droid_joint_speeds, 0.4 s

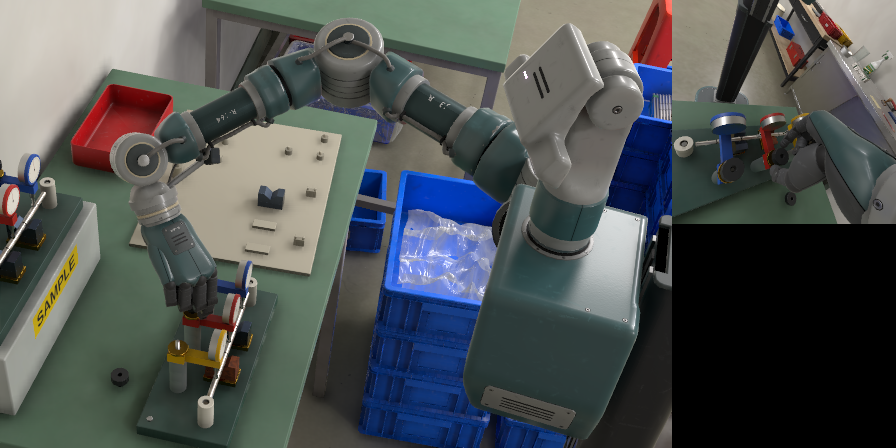R joints 97 25 -111 76 -42 83 74, 502 -34 127, -1 -1 -100, -83 55 0, 17, tips 15 24 124, 16 69 125, 6 43 74, -10 40 66, -21 39 60. Torso joints 716. Base. Camera 115 884 1183, 16 -73 -67, -95 -29 10

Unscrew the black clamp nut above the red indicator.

[0.29, 0.52, -0.32, 0.81, -0.20, -1.47, 1.81, 0.83, 0.000, 0.000, 0.000, 0.000, 0.000, 0.000, 0.000, 0.000, 0.000, 0.000, 0.000, 0.000, 0.000, 0.000, 0.000, 0.000, 0.000, 0.000, 0.000]
